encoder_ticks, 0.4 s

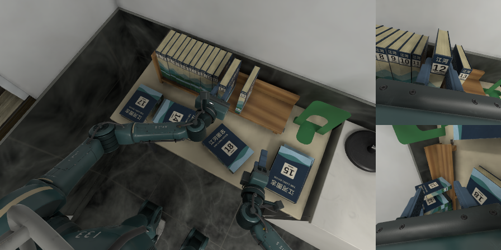R joints 53 59 -85 123 -13 -57 1, 515 -198 935, 92 12 -37, -37 -5 -93, 62. L joints 57 13 -71 80 -19 -62 -101, 677 27 999, 98 0 -19, 0 -100 0, 28. Torso joints 417. Base. Camera 263 -112 1695, 30 24 -92, 50 -87 -7
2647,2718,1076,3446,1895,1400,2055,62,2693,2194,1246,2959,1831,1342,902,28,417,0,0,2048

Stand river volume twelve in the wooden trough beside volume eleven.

2646,2718,1076,3447,1893,1400,2056,62,2681,2194,1239,2895,1799,1402,940,0,418,0,0,2048
